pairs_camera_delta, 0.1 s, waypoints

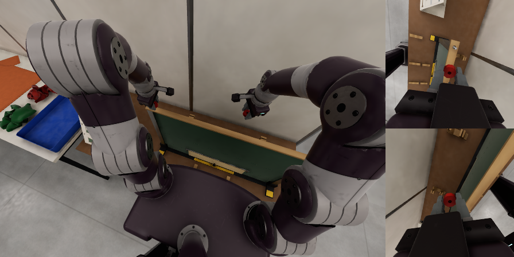R 235 -67 644, -1 29 96, 18 94 -29, 30. L -175 -110 676, -4 27 96, 30 -92 27, 29. Base. Camera 1824, 0 -50 -86

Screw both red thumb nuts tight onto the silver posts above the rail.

R: position x=+35 y=+19 z=-12 rotation rx=-2.3 ry=-6.7 rz=-20.6 grip=-30 | L: position x=-4 y=-5 z=-1 rotation rx=-2.3 ry=-3.9 rz=-11.3 grip=-29 | base forward=+0 left=-1 turn_left=+0.0
